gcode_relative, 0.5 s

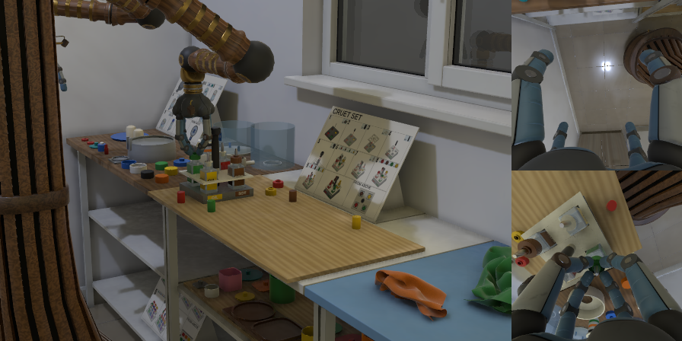R 454 89 153, 0 0 -100, -27 96 -1, 24, tips 0 -22 179, 21 0 179, 0 22 179, -22 0 179. L 111 655 309, 0 0 -100, 66 -75 0, 195, tips 0 110 179, 110 0 179, 0 -110 179, -110 0 179. Base. Camera -548 -2062 698, 48 84 -25, 87 -49 0

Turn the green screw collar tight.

T1 G91 G1 X-0.2 Y0.4 Z3.8 A0.1 B0.1 C-30.7 S24.3
T2 G91 G1 X-0.3 Y-0.2 Z0.1
